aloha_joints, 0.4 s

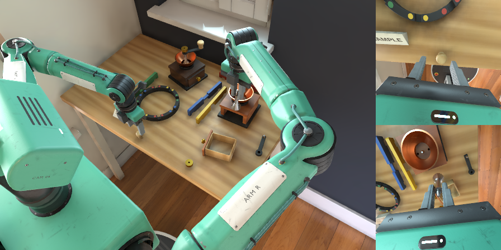R joints 101 10 -96 70 -78 90 -121, 665 12 184, -2 1 -100, 0 -100 -1, 17. L joints 94 66 -106 136 82 -81 71, 397 275 58, 1 0 -100, 1 -100 0, 55. Torso joints 564. Base. Camera 90 -375 908, 40 47 -79, 67 -74 -9
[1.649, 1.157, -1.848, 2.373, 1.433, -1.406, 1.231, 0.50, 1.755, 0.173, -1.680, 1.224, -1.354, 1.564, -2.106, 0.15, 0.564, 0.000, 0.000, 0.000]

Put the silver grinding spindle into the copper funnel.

[1.649, 1.156, -1.848, 2.374, 1.433, -1.406, 1.234, 0.50, 1.722, -0.043, -1.679, 0.787, -1.370, 1.598, -2.321, 0.00, 0.564, 0.000, 0.000, 0.000]
